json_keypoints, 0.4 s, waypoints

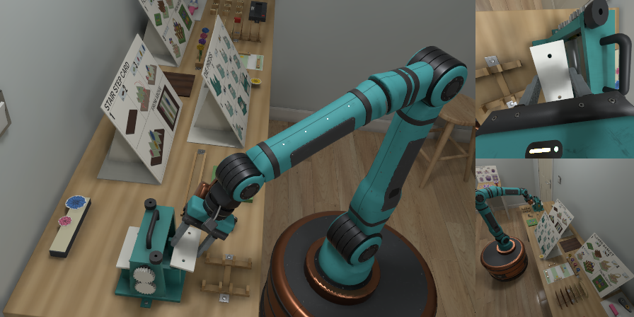R 641 104 908, 51 5 -86, 81 -34 47, 55. Camera 801 752 1783, -28 -69 -66, -95 30 9
{"arm": {"points": [579.3, 98.7, 1011.0, 610.8, 116.9, 890.8, 671.4, 91.4, 925.9]}}

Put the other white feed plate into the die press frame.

{"arm": {"points": [590.2, 92.9, 989.0, 625.0, 111.0, 871.1, 677.8, 89.0, 901.0]}}
